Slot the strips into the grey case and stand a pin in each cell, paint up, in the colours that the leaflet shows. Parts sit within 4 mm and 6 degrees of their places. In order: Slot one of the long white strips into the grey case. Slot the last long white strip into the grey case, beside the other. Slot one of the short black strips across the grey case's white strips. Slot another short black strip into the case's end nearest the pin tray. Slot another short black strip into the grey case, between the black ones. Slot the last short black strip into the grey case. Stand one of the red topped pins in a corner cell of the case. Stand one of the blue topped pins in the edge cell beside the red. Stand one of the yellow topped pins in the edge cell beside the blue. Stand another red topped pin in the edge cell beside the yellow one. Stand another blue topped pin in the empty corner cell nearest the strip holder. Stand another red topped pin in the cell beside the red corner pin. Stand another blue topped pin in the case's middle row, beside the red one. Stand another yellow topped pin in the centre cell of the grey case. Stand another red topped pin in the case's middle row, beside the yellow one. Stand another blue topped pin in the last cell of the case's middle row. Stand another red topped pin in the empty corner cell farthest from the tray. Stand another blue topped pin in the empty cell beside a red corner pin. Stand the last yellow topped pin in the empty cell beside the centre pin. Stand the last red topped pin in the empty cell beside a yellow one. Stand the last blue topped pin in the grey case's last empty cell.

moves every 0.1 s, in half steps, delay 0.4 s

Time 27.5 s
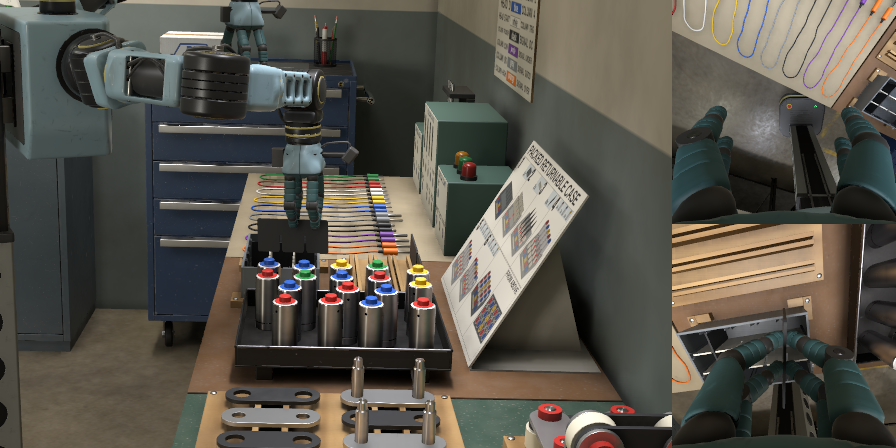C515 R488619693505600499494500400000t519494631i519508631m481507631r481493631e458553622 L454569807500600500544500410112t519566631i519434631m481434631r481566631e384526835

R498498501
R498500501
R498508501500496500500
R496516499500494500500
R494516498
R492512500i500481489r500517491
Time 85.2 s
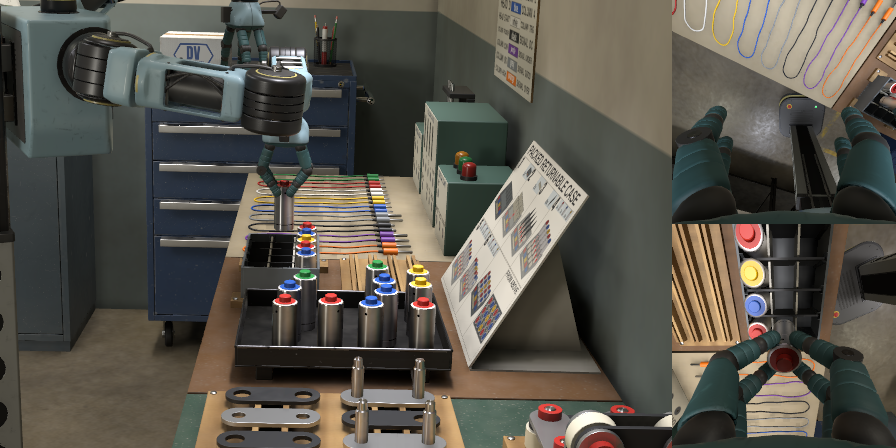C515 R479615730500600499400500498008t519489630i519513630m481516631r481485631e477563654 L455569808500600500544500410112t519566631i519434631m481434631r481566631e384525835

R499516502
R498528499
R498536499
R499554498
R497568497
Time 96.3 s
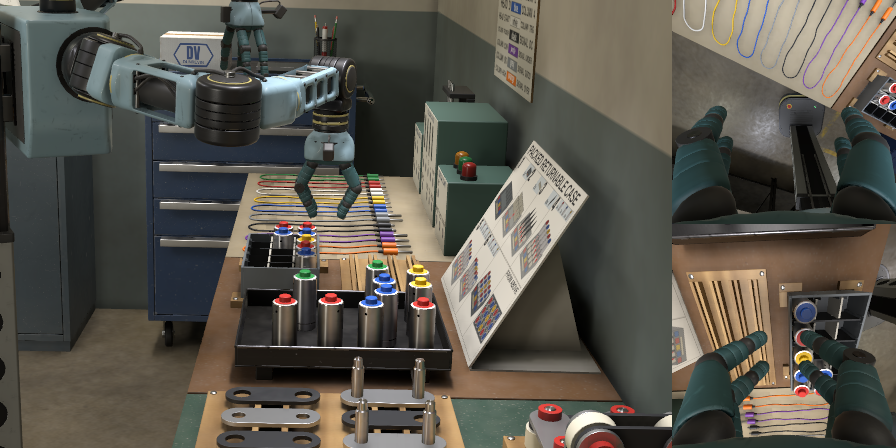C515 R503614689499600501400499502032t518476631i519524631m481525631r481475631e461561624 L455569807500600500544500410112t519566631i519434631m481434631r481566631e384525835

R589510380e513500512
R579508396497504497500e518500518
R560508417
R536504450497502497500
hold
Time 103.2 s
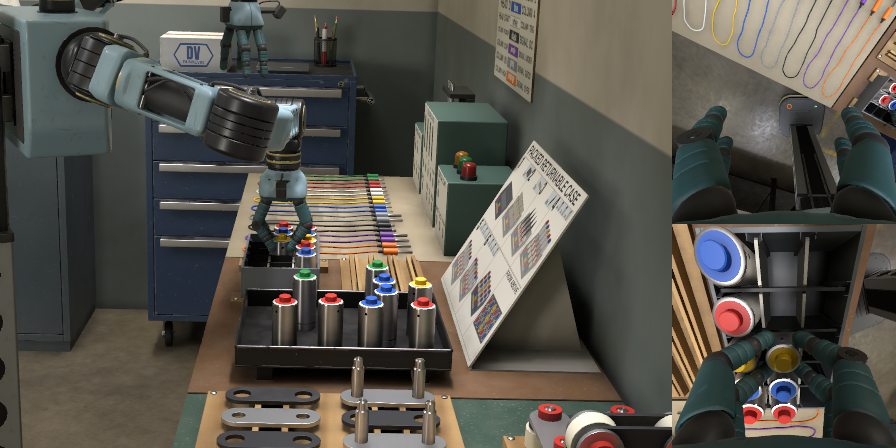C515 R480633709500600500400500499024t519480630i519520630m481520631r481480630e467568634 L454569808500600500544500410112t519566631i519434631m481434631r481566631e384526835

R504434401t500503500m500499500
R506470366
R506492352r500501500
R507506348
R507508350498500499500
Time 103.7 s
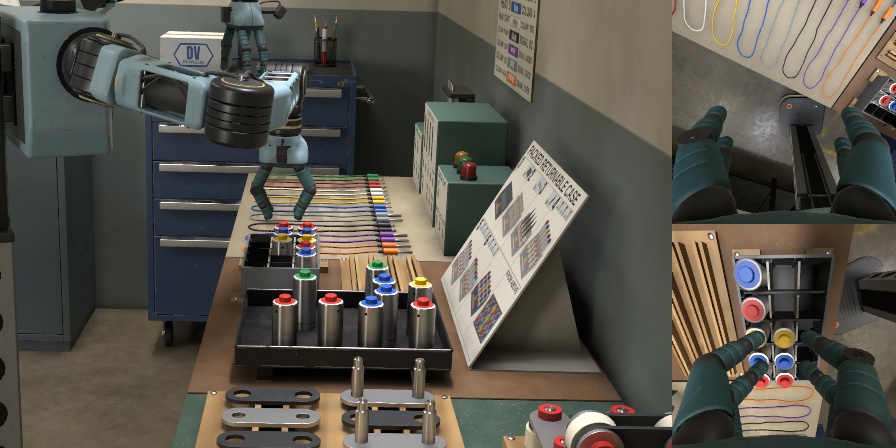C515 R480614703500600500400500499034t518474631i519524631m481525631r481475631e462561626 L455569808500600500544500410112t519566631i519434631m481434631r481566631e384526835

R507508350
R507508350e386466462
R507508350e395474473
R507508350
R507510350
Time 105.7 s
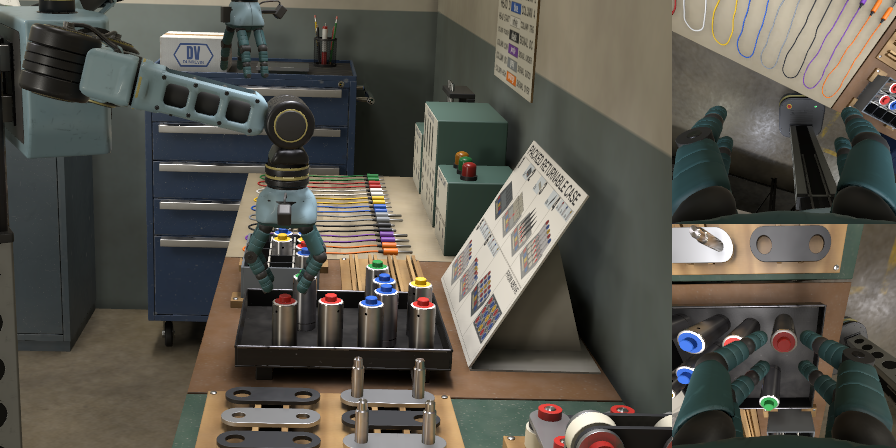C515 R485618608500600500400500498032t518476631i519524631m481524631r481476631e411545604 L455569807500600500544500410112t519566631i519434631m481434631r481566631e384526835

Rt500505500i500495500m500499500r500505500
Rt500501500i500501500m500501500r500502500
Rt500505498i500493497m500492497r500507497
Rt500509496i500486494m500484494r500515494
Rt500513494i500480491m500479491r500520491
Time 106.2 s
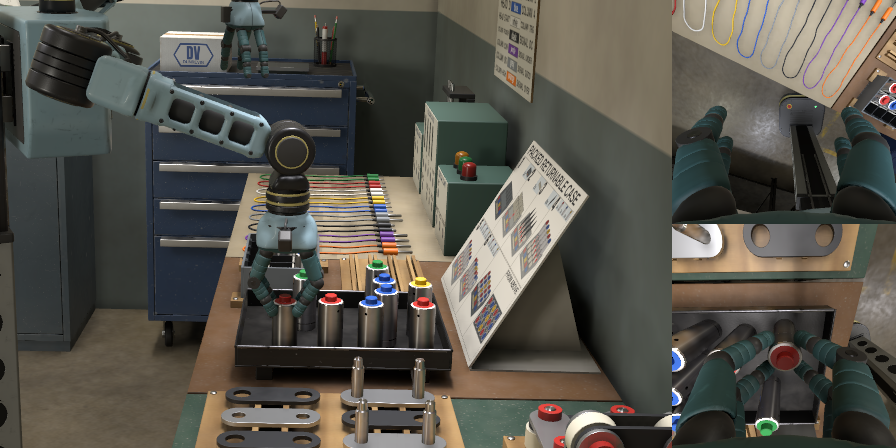C515 R485627609500600500400500498016t518484631i519517631m481517631r481483631e414546604 L455569807500600500544500410112t519566631i519434631m481434631r481566631e384526835

R498498501i500482492m500481492r500518492
R498492501i500483493
R499470502t500510496r500518492
R498440506e485498500
R497402526t499510496e479496500
R493374552e483494501
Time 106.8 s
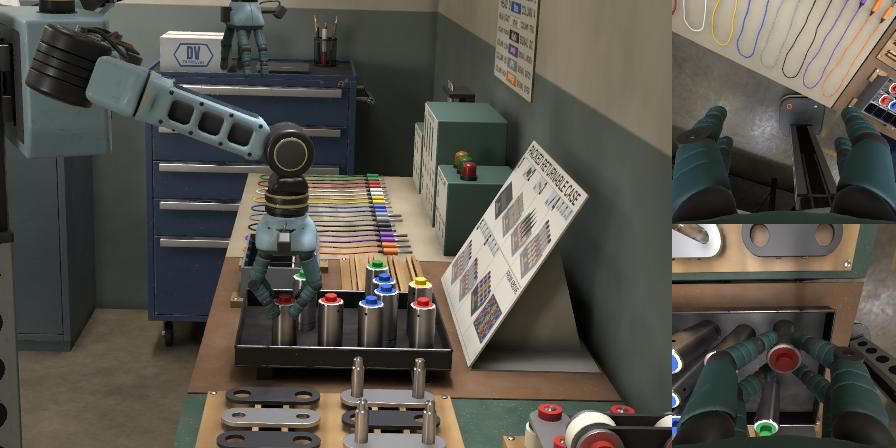C515 R485627609500600500400500498010t519487630i519514630m481514630r481486630e414546604 L455569807500600500544500410112t519566631i519434631m481434631r481566631e384526835

R491376587
R489398616
R489432638
R487460650e550508500
R487482659e568516501
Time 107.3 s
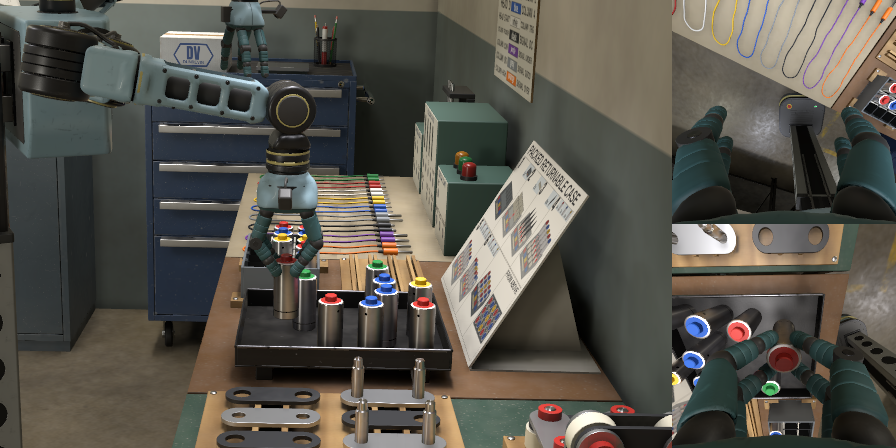C515 R485608616500600500400500499010t519487630i519513630m481514630r481486630e410544604 L455569807500600500544500410112t519566631i519434631m481434631r481566631e384526835

R486492663e588520507
R486498663e608528517
R483502664
R486506663
R486514663
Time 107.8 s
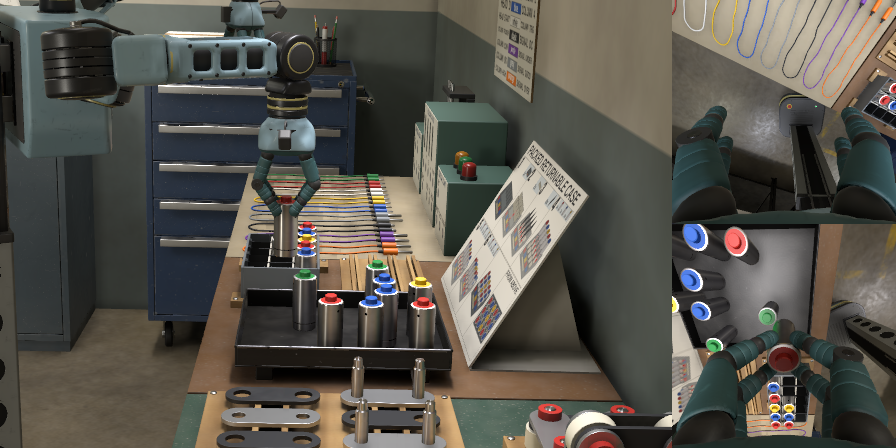C515 R483599648500600499400500499010t519487630i519513630m481514630r481486630e421545605 L455569807500600500544500410112t519566631i519434631m481434631r481566631e384526835

R485532656
R484548645
R487564609
R490566570
R492548533
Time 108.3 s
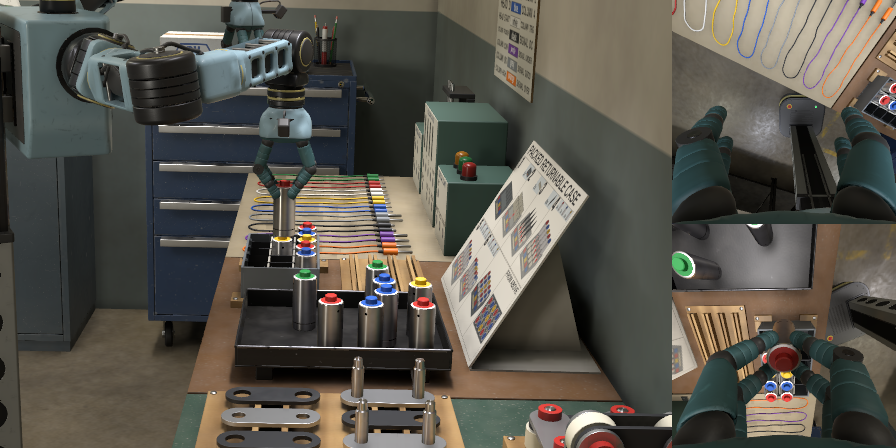C515 R482603683500600499400500499010t519487630i519513630m481514630r481486630e449555615 L455569807500600500544500410112t519566631i519434631m481434631r481566631e384526835

hold
hold
hold
R498496501
hold
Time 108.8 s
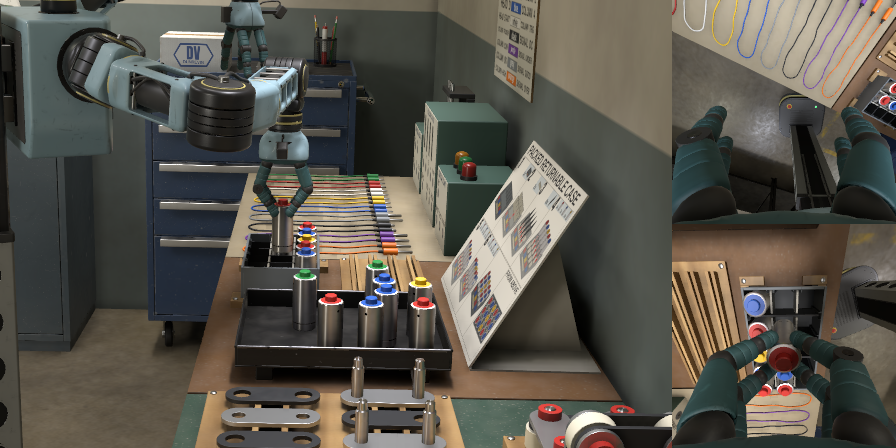C515 R480615698500600499400500499010t519487630i519513630m481514630r481486630e461564625 L455569807500600500544500410112t519566631i519434631m481434631r481566631e384526835

hold
R496504501
R496516501i501484492m501483492r501518491
R498528501i501484492m501483492r501518491
R498536499i501484492m501483492r501518491
R498554499i501484493m501483493r501518492e501506502
R496568499i501484493m501483493r501518492
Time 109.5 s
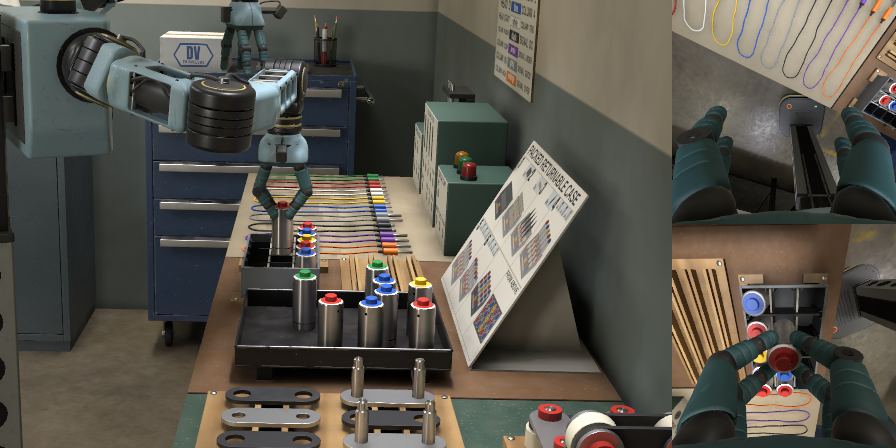C515 R480616698500600500400500498010t519487630i519513630m481514630r481486630e460564625 L455569807500600500544500410112t519566631i519434631m481434631r481566631e384526835

R496560499i501484493m501483493r501518492
R496542499i501484493m501483492r501518492
R496520501i501483493m501483492r501518492
Ri501483493m501483492r501518492
Ri501483493m501483492r501518492
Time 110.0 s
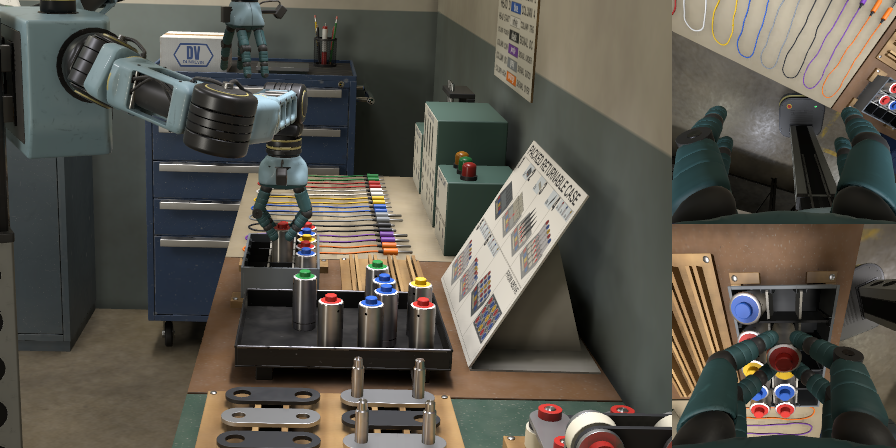C515 R480629698500600500400500499010t519487630i519514630m481514631r481486630e460566625 L455569807500600500544500410112t519566631i519434631m481434631r481566631e384526835

Ri501484492m501483492r501518491
Ri502484492m502483492r502518491
R498500499t499507498i501487495m501487495r501514494
Rt500502499i500496498m500496498r500505498
R498502501t500499500i500501500m500501500r500499500
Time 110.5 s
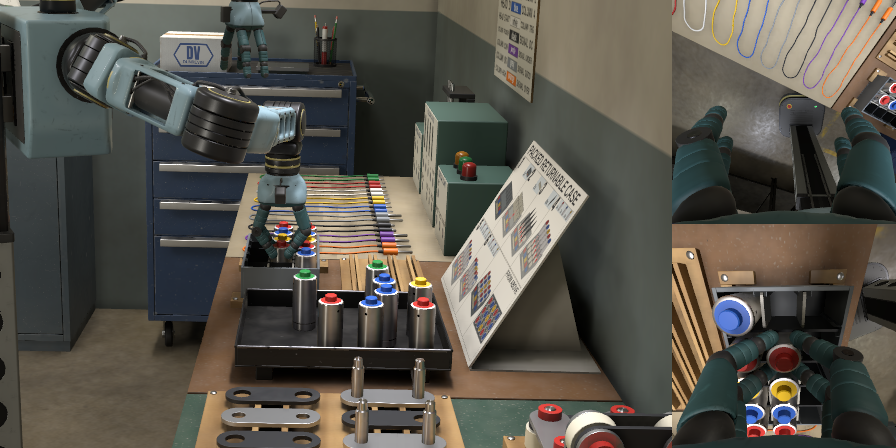C515 R480633698500600500400500498010t519487630i519513630m481514630r481486630e460567625 L455569807500600500544500410112t519566631i519434631m481434631r481566631e384526835

R498502501t500497500i500503500m500503500r500497500
R498498501t500495500i500505500m500505500r500495500
R498478499t499491500i500509500m500509500r500491500
R500450500t499490501i500510501r500490501
R501412496i500505501r500494501
R506392485t500498500r500498500
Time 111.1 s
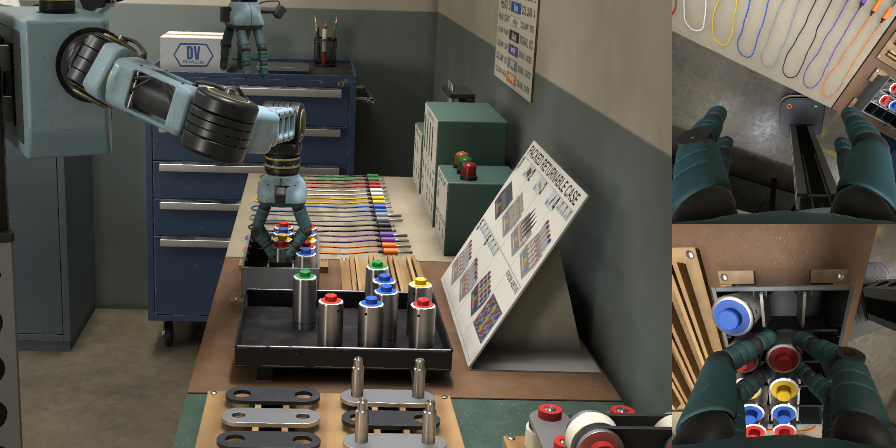C515 R480633698500600500400500498017t520484630i519517630m481517631r481483630e460567625 L454569807500600500544500410112t519566631i519434631m481434631r481566631e384526835

R530412448499506502500t500501500r500501500
R556450410499510502500r500501500
R576484385499514502500
R581500374500516500500
R581506372498516499500
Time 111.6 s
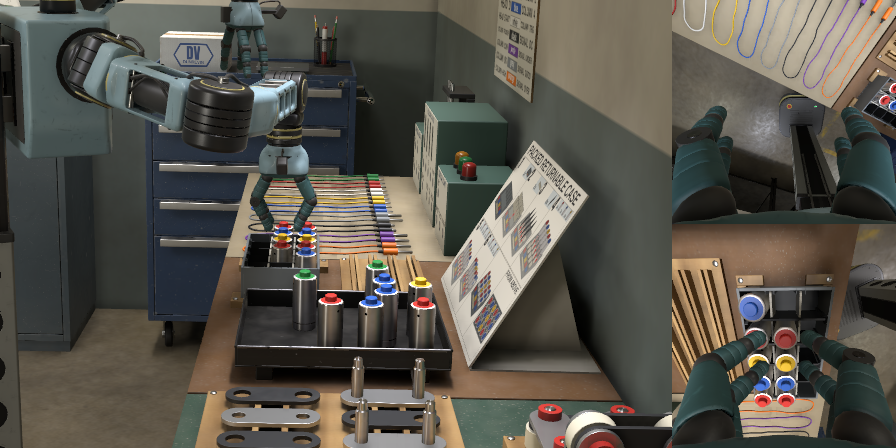C515 R482616695500600500400500499033t519475631i519524631m481524631r481475631e458562622 L454569808500600500544500410112t519566631i519434631m481434631r481566631e384526835

R581506374499516498500
R581506374499516498500
R581508374499516498500
R581508374499514498500
R578508377497514497500
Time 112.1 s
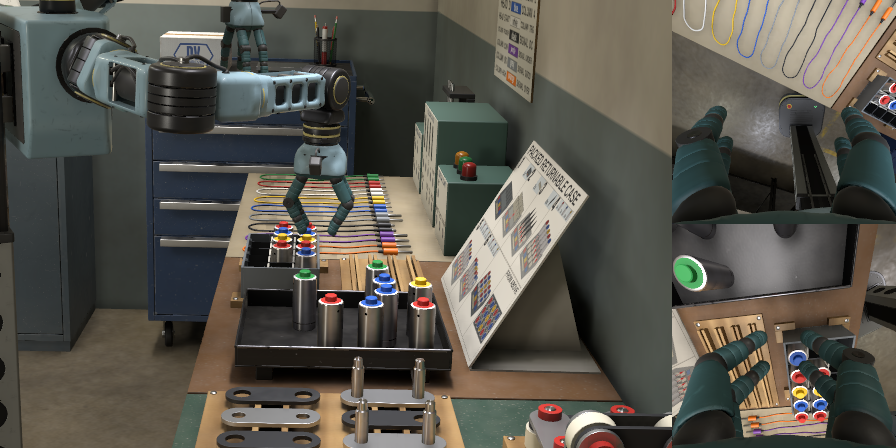C515 R499615669499600501401499511032t519476631i519524631m481524631r481476631e447555613 L455569807500600500544500410112t519566631i519434631m481434631r481566631e384526835

R567506393497512497500
R551504417496510499500
R531502451
R513502479
R502500494499502498500
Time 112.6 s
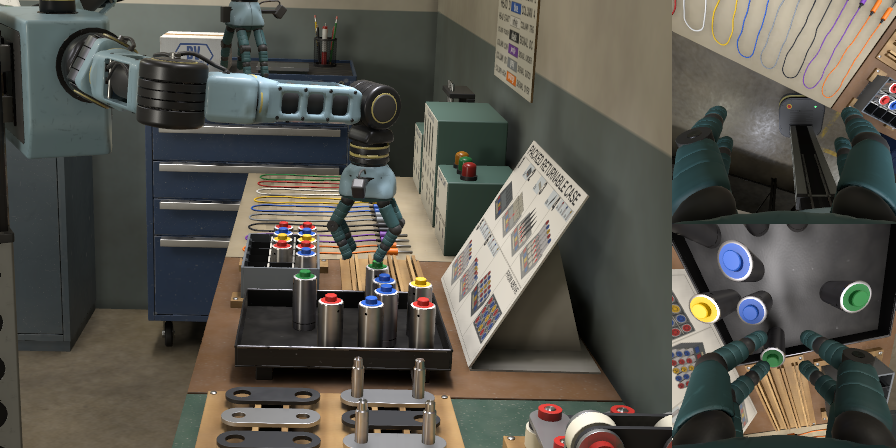C515 R517617642499600501402499521032t519476631i519524631m481524631r481476631e446555613 L455569807500600500544500410112t519566631i519434631m481434631r481566631e384526835

hold
hold
R498524501t500505500i500494500m500496500r500505500
R498548501
R498554501t500505500i500494500r500505500
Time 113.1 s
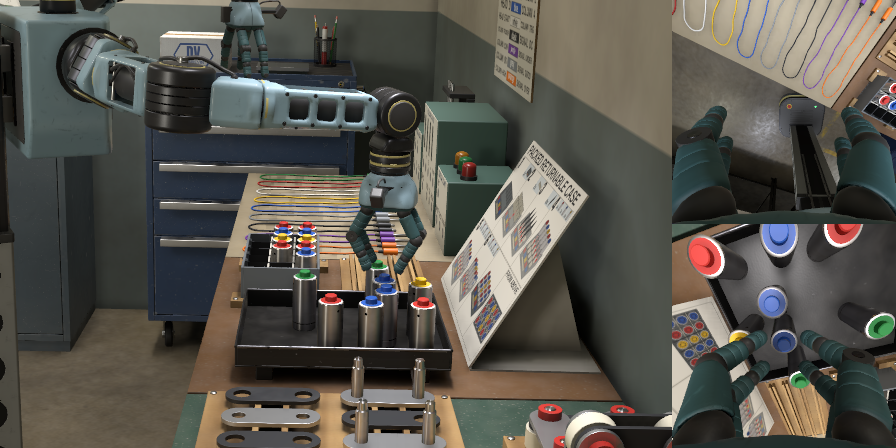C515 R521618635500600500403500524032t519476631i519524631m481524631r481476631e448556614 L455569807500600500544500410112t519566631i519434631m481434631r481566631e384526835

R498540501t500505500i500494500m500496501r500505500
R498520501t500505500i500494500m500496501r500505500
Rt500505500i500497500m500496500r500505500
Rt500505500i500500499m500494500r500502500
Rt500501500i500497499m500498500
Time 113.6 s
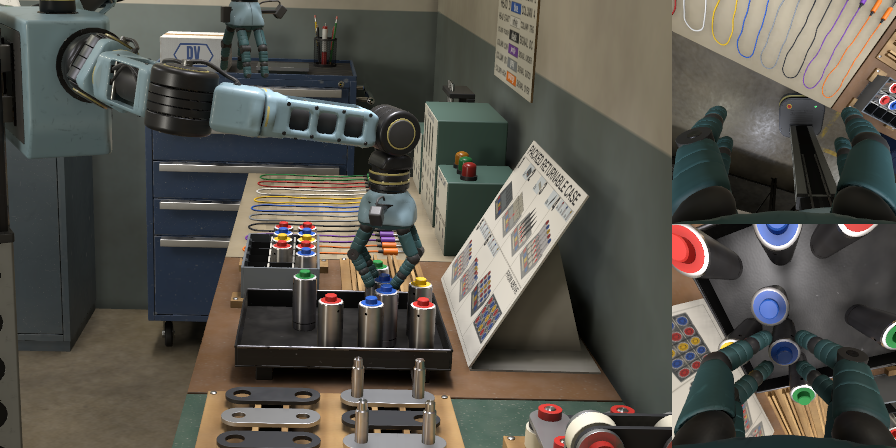C515 R521626635500600500403500524019t519482631i519518631m481520631r481482631e449557614 L455569807500600500544500410112t519566631i519434631m481434631r481566631e384526835

Rt500505498i500489496m500491497r500509497
Rt500509495i500482493m500484493r500516493
Rt500512494i500479491m500480491r500520491
R498494501t499509496i500483493m500484493r500517493
R498474501t499506498i500487495m500488495r500513495
R498446501
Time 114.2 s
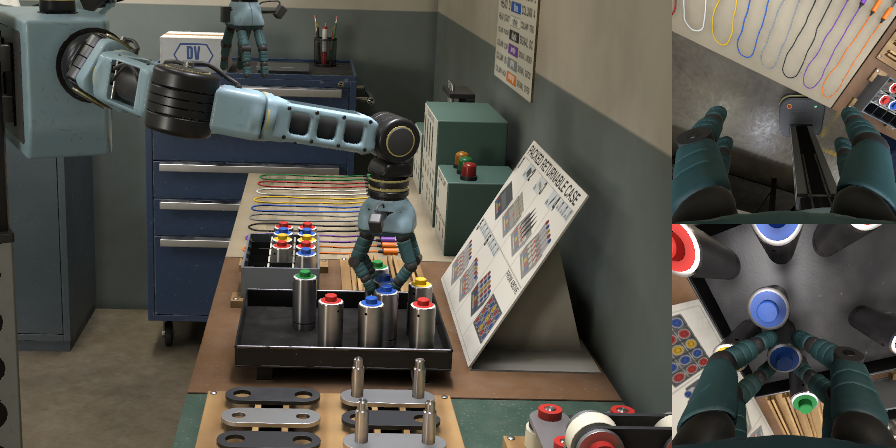C515 R521627635500600500403500524011t519487630i519514631m481516631r481485631e449557614 L455569807500600500544500410112t519566631i519434631m481434631r481566631e384526835

R494406505t499507497i500485493m500486494r500516493
R486374513500498500500t499509496i500483492m500484493r500518492
R469368535500494500500t499510496i500481491m500482492r500520491
R450378558500492500500
R431406584500488500500r500519491
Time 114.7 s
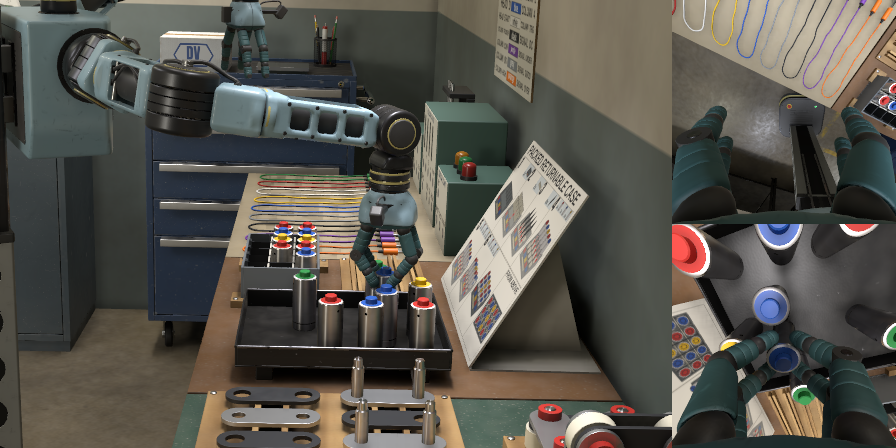C515 R521620636500600500403500525010t519487630i519513631m481515631r481485631e448556614 L455569807500600500544500410112t519566631i519434631m481434631r481566631e384526835

R418432601500486500500
R409460611499484502500
R406478614501484502500
R405490616501482502500
R405498616501482502500
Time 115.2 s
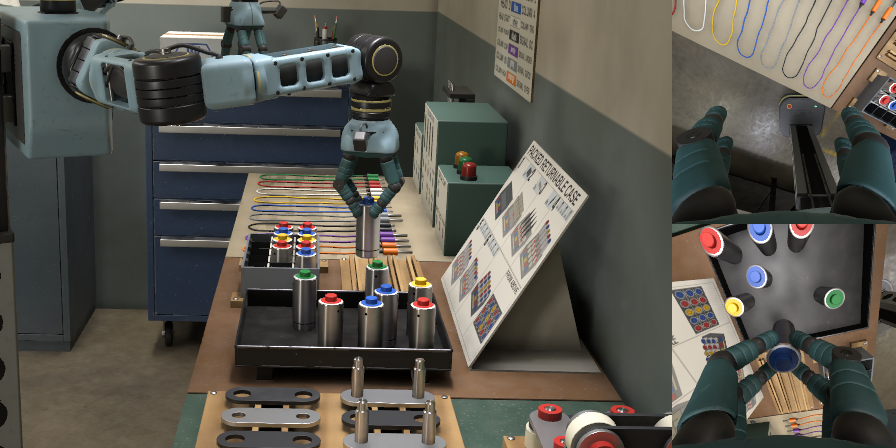C515 R511597649501600500402501518009t519488630i519513631m481515631r481486631e444552612 L455569807500600500544500410112t519566631i519434631m481434631r481566631e384526835

R404508615501482502500
R407520612501484502500
R423552592501488502500
R445580567502490501500e528522517
R466590538e514516508
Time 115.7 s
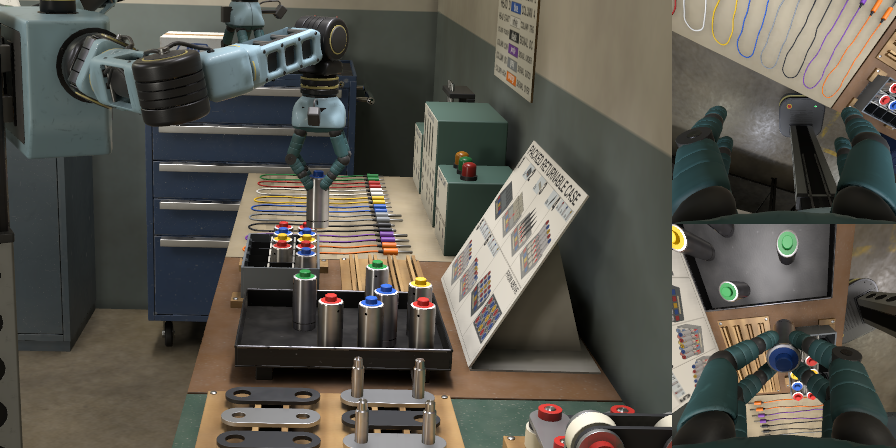C515 R491596674501600499400501505009t519488630i519513631m481515631r481486631e447553613 L455569807500600500544500410112t519566631i519434631m481434631r481566631e384526835

R482580518e508510502
R490550505
R496520501502500501500
R496502501
hold
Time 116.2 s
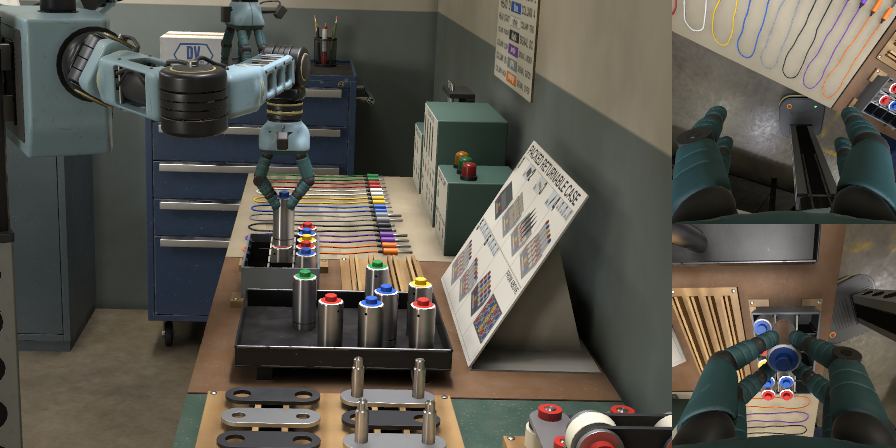C515 R481612688500600499400500498009t519488630i519513631m481515631r481486631e452558617 L455569807500600500544500410112t519566631i519434631m481434631r481566631e384525835

hold
hold
R498504501
R496514501
R496526501
R496536499
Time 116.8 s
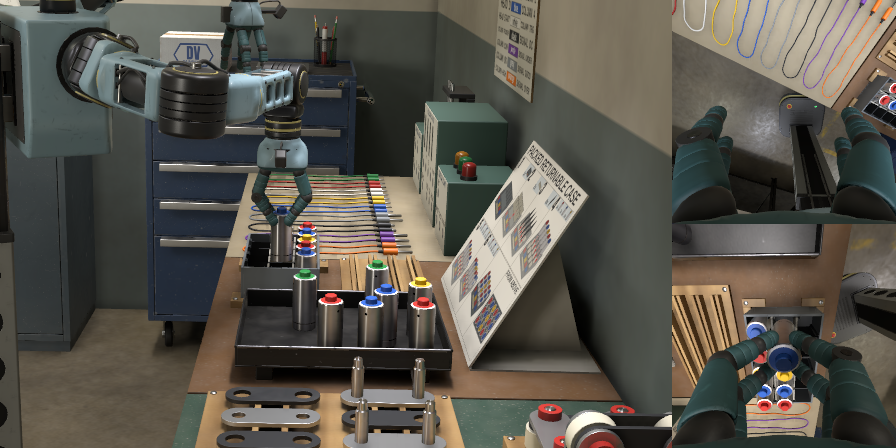C515 R480616688500600500400500498009t519488630i519513631m481515631r481486631e452558617 L455569807500600500544500410112t519566631i519434631m481434631r481566631e384525835

R498552499
R496566499
R496560501
R496542501
R496520501
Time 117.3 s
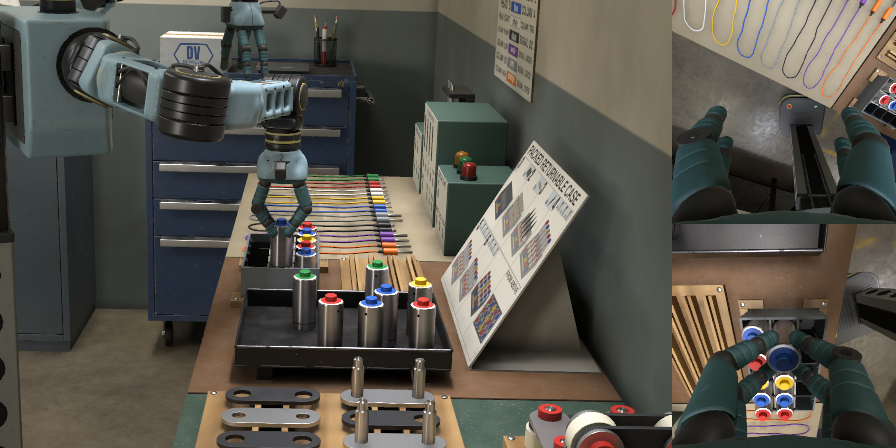C515 R480623688500600500400500498009t519488630i519513631m481515631r481486631e452560617 L455569807500600500544500410112t519566631i519434631m481434631r481566631e384525835

hold
hold
hold
hold
R498500499t500505498i500490496m500491496r500510496
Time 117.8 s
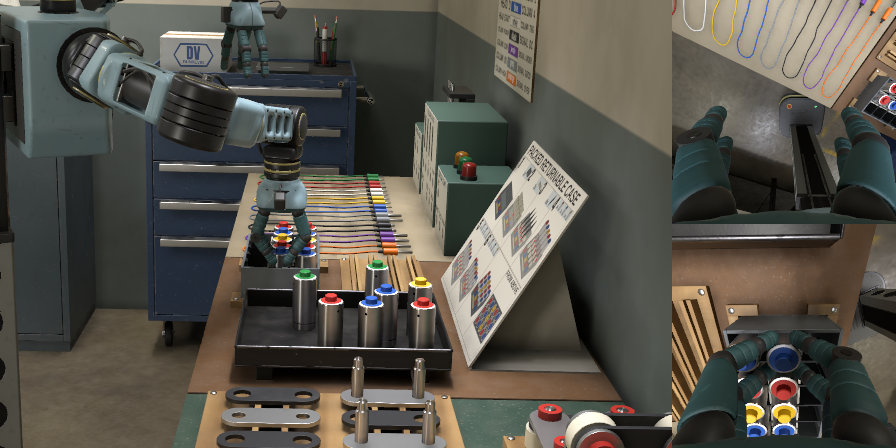C515 R480633688500600500400500498009t519488630i519513631m481515631r481486631e453562618 L455569807500600500544500410112t519566631i519434631m481434631r481566631e384525835

Rt500501500i500500501m500501500r500499500
R498500501t500498500i500502500m500502500r500498500
R499496502t500496500i500504500m500504500r500496500
R499474502t499491500i500510500m500508500r500492500
R498444499t499489501i500511500m500508500r500491500
R500404494i500509499m500505500r500494500
R502382480t500497500i500503500r500498500
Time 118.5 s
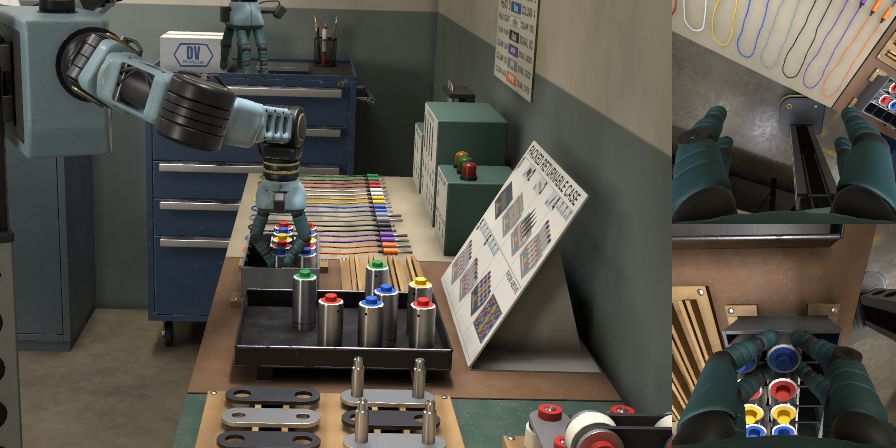C515 R480633688500600500400500498014t520485630i519515631m481517631r481483631e453562618 L454569807500600500544500410112t519566631i519434631m481434631r481566631e384525835

R515402436500502500500i500499500
R528442390499504502500t500501500
R538476355i500499500e405448453
R542490343500504500500e405460462
R542496343498506499500e420464474
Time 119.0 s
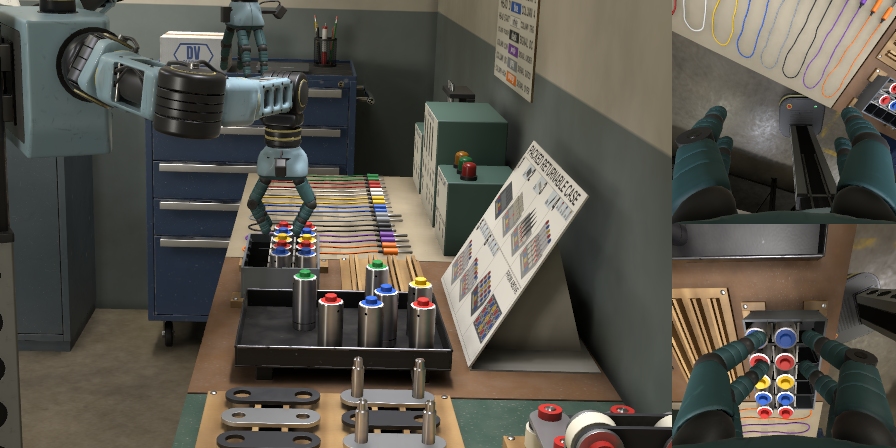C515 R481614684501600500400501499034t519475631i519525631m481524631r481475631e449556614 L455569808500600500544500410112t519566631i519434631m481434631r481566631e384525835

R542500343498506499500e436472483
R542502343498506499500e453480490
R542504343e468488495
R540510343498504499500e482496497
R539514347496506499500e498500499
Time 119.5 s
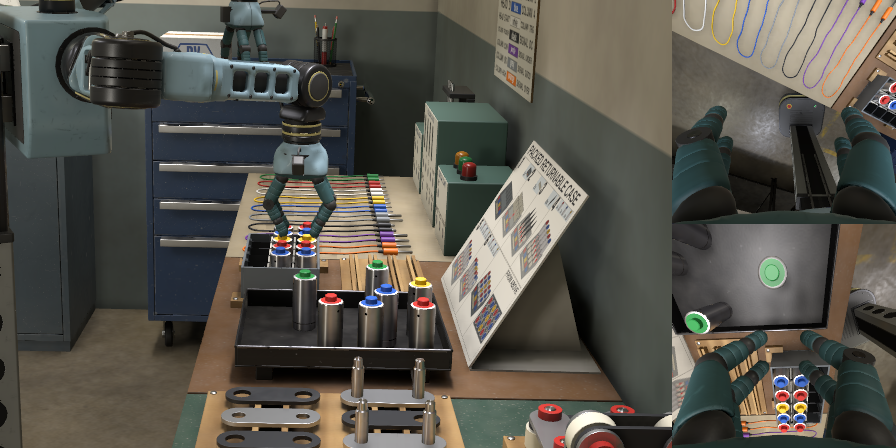C515 R490612651499600501400499502032t519476631i519524631m481524631r481475631e429546606 L454569807500600500544500410112t519566631i519434631m481434631r481566631e384526835

R533524372e508506500
R524532405
R512526445
hold
hold
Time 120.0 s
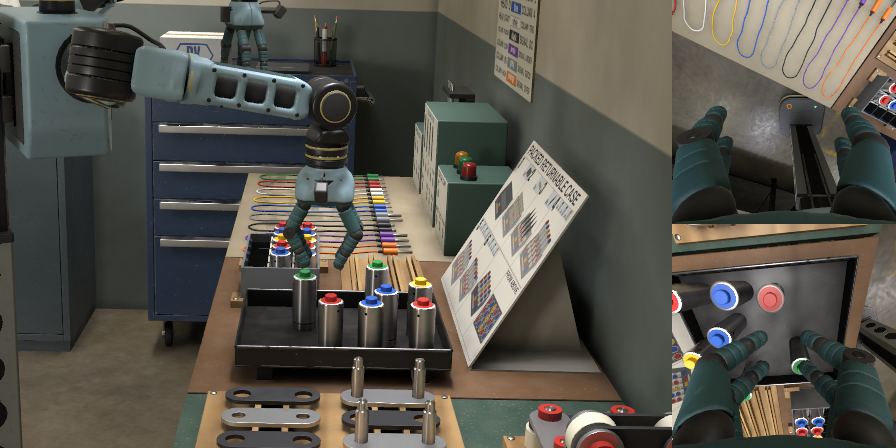C515 R500614617499600501400499506032t519476631i519524631m481524631r481475631e425545605 L455569807500600500544500410112t519566631i519434631m481434631r481566631e384526835

hold
hold
R498526501t500505500i500495500m500496500r500505500
R499548502500502500500
R498552501t500505500i500495500m500496500r500505500
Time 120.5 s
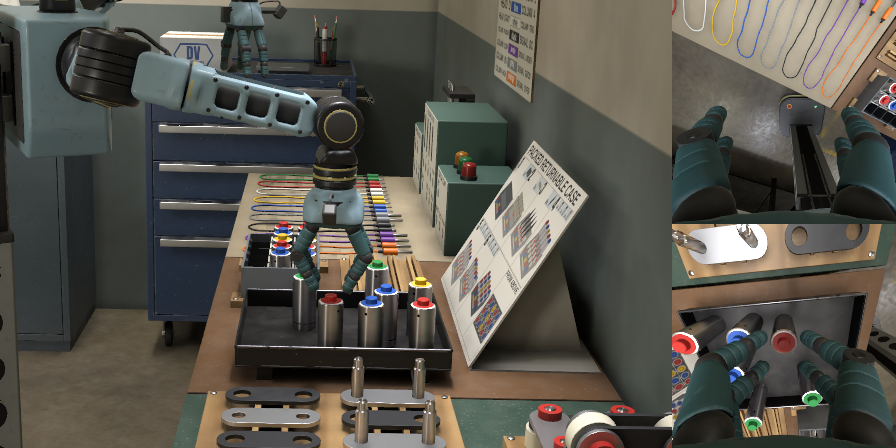C515 R501618610500600500400500506032t519476631i519524631m481524631r481475631e427546606 L455569807500600500544500410112t519566631i519434631m481434631r481566631e384525835

R498538501t500505500i500495500m500496500r500505500
R498520501t500505500i500495500m500496500r500505500
Rt500505500i500495500m500496500r500505500
Rt500499500i500501500m500496500r500505500
Rt500499500i500501500m500498500r500500499
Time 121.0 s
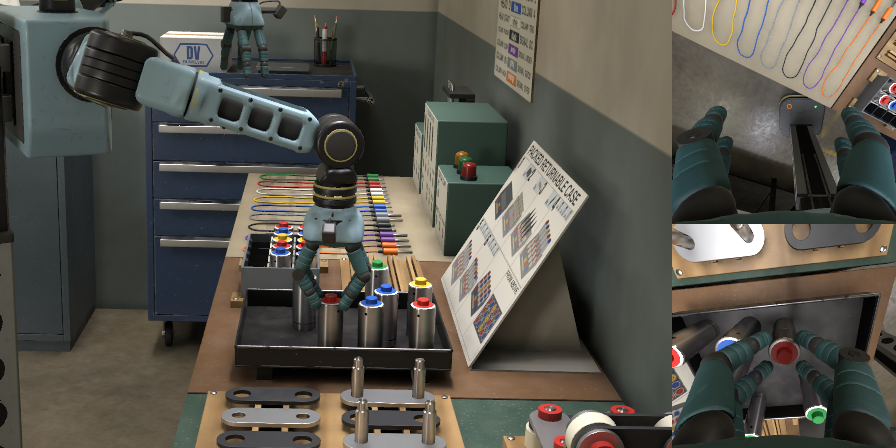C515 R501626611499600500400499507020t519482631i519519631m481520631r481481631e429547606 L455569807500600500544500410112t519566631i519434631m481434631r481566631e384525835

Rt500505498i500492497m500494498r500507497
Rt500510497i500485495m500488496r500513495
Rt500510497i500485495m500487495r500514495
R496494501
R498472501
R496444505i500487495
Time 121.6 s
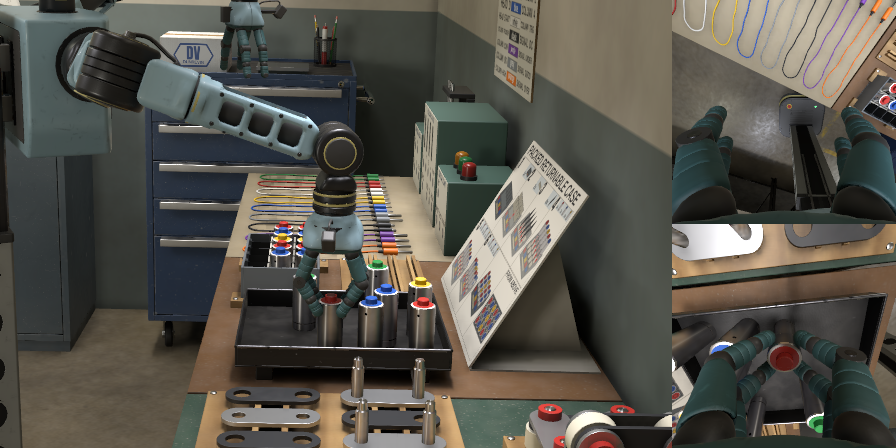C515 R501627611499600500400500507014t519485631i519516631m481516631r481485631e429547606 L455569807500600500544500410112t519566631i519434631m481434631r481566631e384525835

R492404521t499508497i500485494m500486495r500515494
R485374544501498498500t499509496i500483493m500484494r500516493e472488496
R476372576t499511495i500482491m500483492r500518491e476490497
R468390603500498500500e488496499
R463422627r500518492e504498501
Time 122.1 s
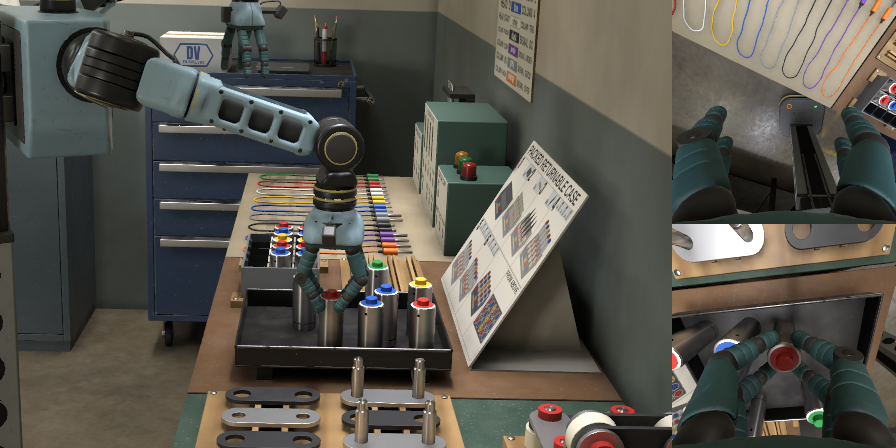C515 R501622611500600500400500507011t519487630i519515631m481515631r481486631e427545606 L455569807500600500544500410112t519566631i519434631m481434631r481566631e384525835

R459448638501496502500i500482492e516504503
R457468648e532510505
R454480651502496501500e542518506
R454488651502496501500
R454492651
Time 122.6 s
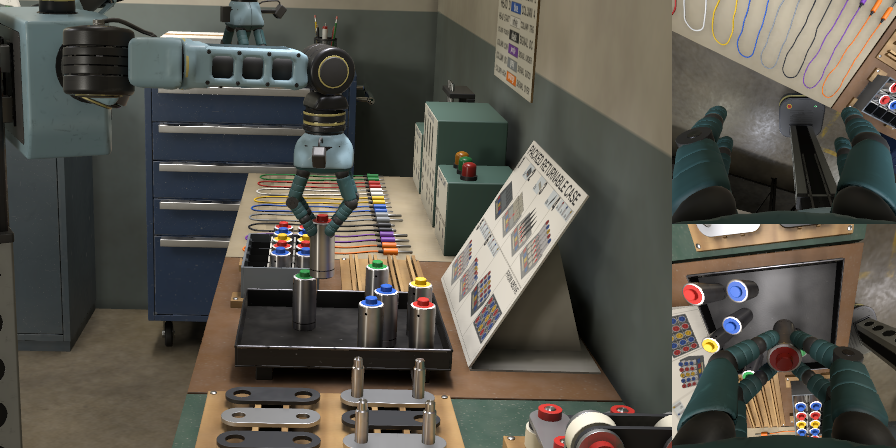C515 R496600630501600499400501506010t519488630i519514630m481515630r481486630e424544605 L455569807500600500544500410112t519566631i519434631m481434631r481566631e384526835

R453492653501496502500
R453492653501496502500
R453492653502496501500
R453492653504496501500
R453494653
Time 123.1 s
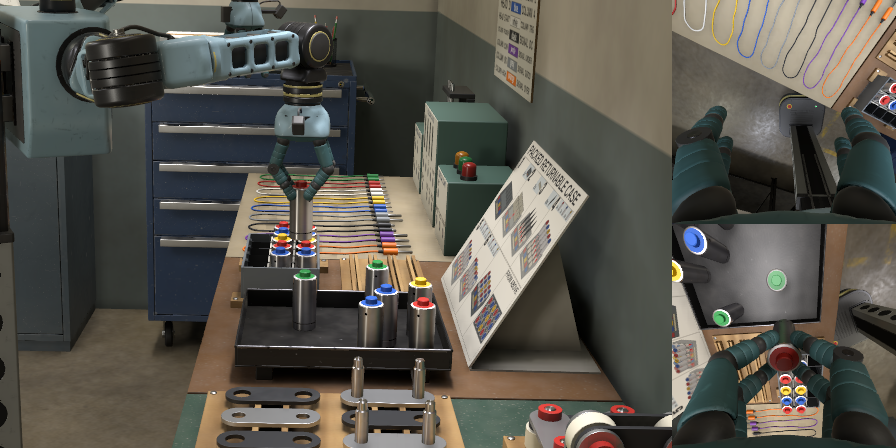C515 R487597663501600499400501504010t519488630i519514630m481515630r481486630e437549609 L455569807500600500544500410112t519566631i519434631m481434631r481566631e384525835

R453496653502496501500e615552626
R454506651e600538634
R455520647502496501500e581522636
R456546635e558524621
R462570616502496501500e537532607
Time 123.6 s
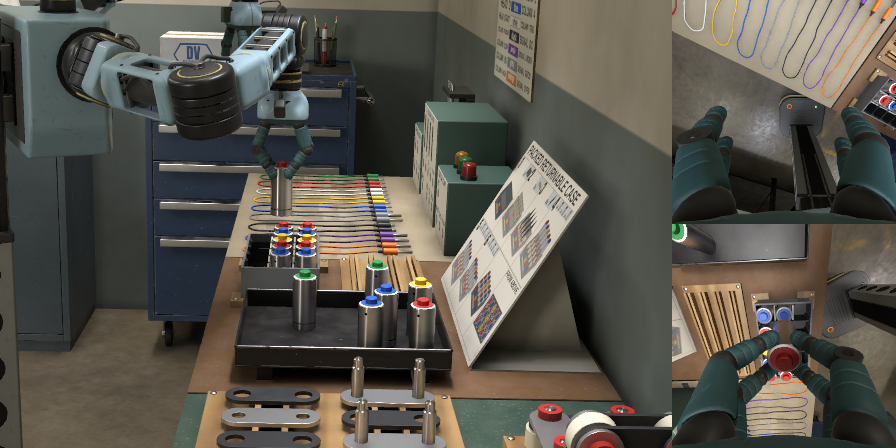C515 R478596696500600499400500501010t519488630i519514630m481515630r481486630e464562628 L455569807500600500544500410112t519566631i519434631m481434631r481566631e384525835

R472582579e518538568
R483580543502498499500e503536532
R491552516e498524508
R495524503e498510501
hold
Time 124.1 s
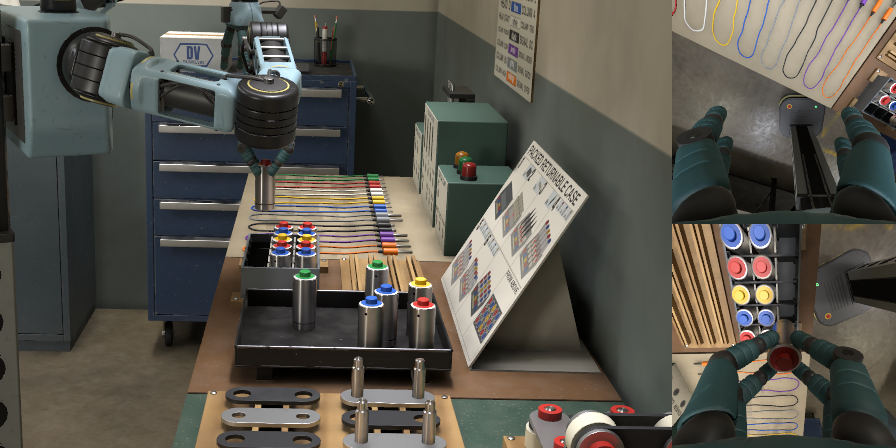C515 R470606726499600499400499499010t519488630i519514630m481515630r481486630e476568653 L455569808500600500544500410112t519566631i519434631m481434631r481566631e384525835

hold
hold
R500504500
R500516500
R501528498
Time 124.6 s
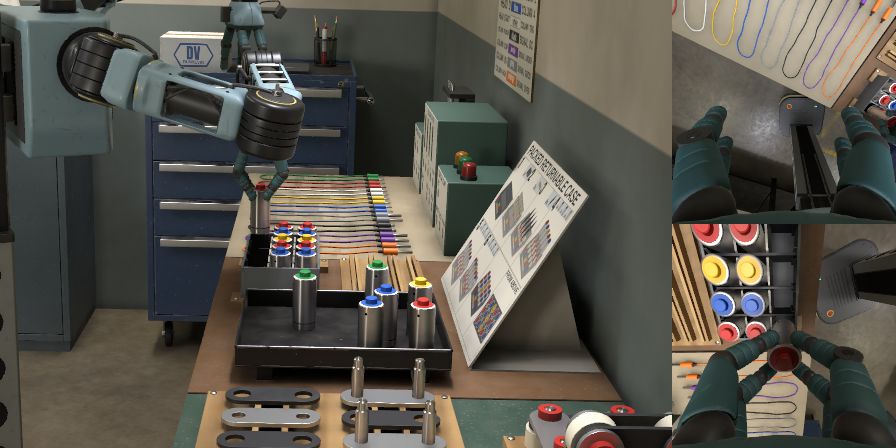C515 R469615730500600500400500498010t519488630i519514630m481515630r481486630e476571655 L455569807500600500544500410112t519566631i519434631m481434631r481566631e384525835

R499536498
R498554499
R496568499
R496560499
R497542497
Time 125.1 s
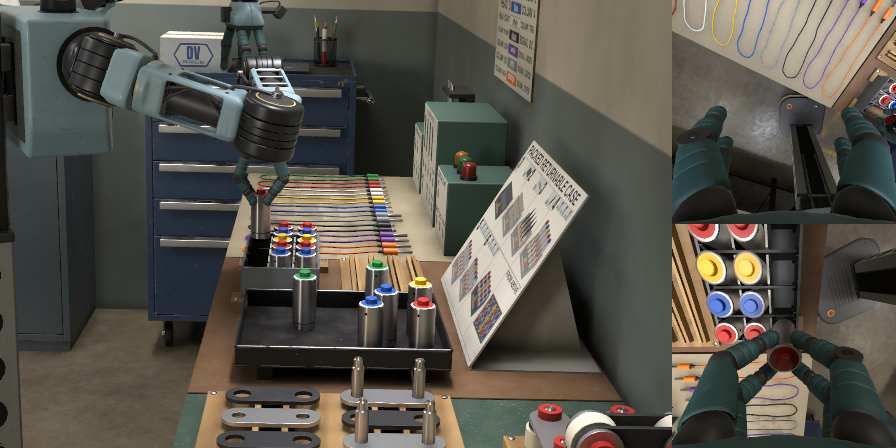C515 R469619730500600500400500498010t519488630i519514630m481515630r481486630e475573654 L455569808500600500544500410112t519566631i519434631m481434631r481566631e384525835

R497520497
hold
R498498499
hold
hold
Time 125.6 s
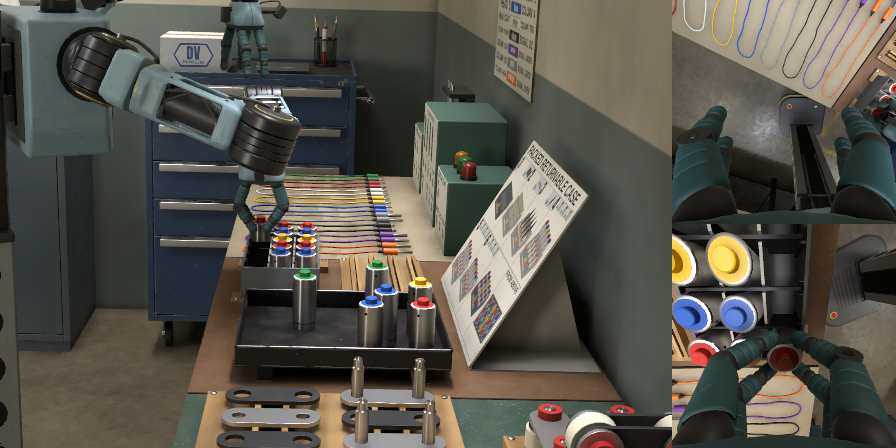C515 R469632730500600500400500498010t519488630i519514630m481515630r481486630e474578653 L455569808500600500544500410112t519566631i519434631m481434631r481566631e384525835

R498500499t499510496i500483492
Rt499505497i500489495m500489495r500511495
Rt499495500i500501499m500500499r500499499
R498496499t499489501i500509501m500508501r500491501
R498476499t499489501i500510501m500509501r500490501
R498448499t500490501i500510501m500509501r500490501
R501408496t500493501i500505500m500504500r500495500
R507384483500502500500t500498500i500501500r500499500
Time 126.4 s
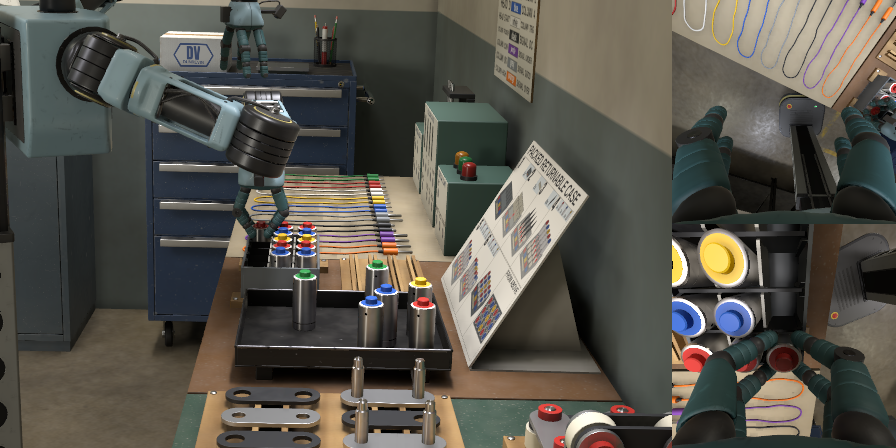C515 R469633730500600500400500498017t519483630i519517630m481517630r481483630e474578653 L454569808500600500544500410112t519566631i519434631m481434631r481566631e384525835

R524402447500504500500t500502500
R542440406498508501500
R557478377498512501500
R565496363499514502500
R569506358500514500500
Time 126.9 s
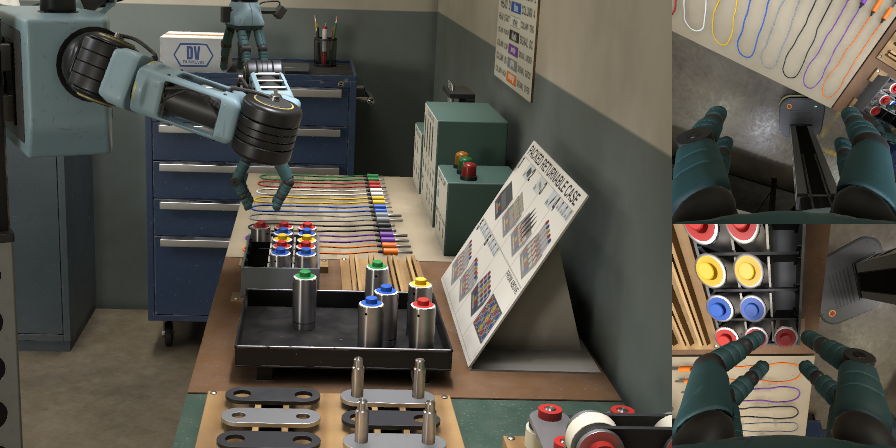C515 R471615727501600501400501499034t519474631i519525631m481524631r481476631e475571651 L454569808500600500544500410112t519566631i519434631m481434631r481566631e384525835

R569508358498514499500
R566508359498512499500
R566508359498512499500
R566506359498514499500
R566506359499514498500
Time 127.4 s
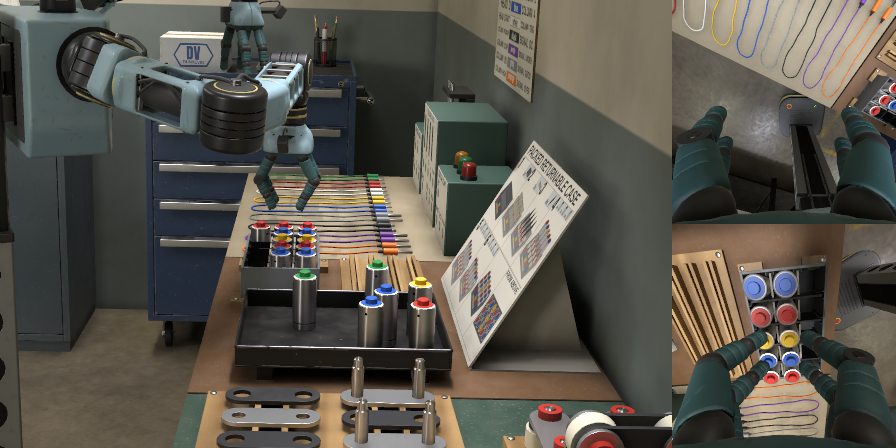C515 R485613698499600501400499509032t519476631i519524631m481524631r481476631e461563625 L455569807500600500544500410112t519566631i519434631m481434631r481566631e384525835

R568506360499514498500
R568508360497514497500
R566508361496514499500
R566508361498514499500
R566506361498512499500
